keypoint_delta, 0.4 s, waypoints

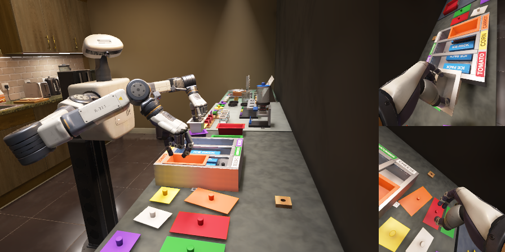R -56 290 721, 0 100 0, 97 0 -25, 30, tips 15 24 124, 24 69 125, 6 69 125, -10 40 66, -21 39 60. L 20 328 1258, 0 100 0, -45 0 89, 42, tips 10 -6 125, 19 -83 126, 6 -43 74, -10 -40 66, -22 -39 59. Base. Camera 1282, -2 27 96, 100 6 0

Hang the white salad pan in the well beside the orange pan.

R500500500t500500500i500500500r500500500l500500500 L513470438488499522510500477t498517497i501485498m500500500r500500500l500500499 B500500500
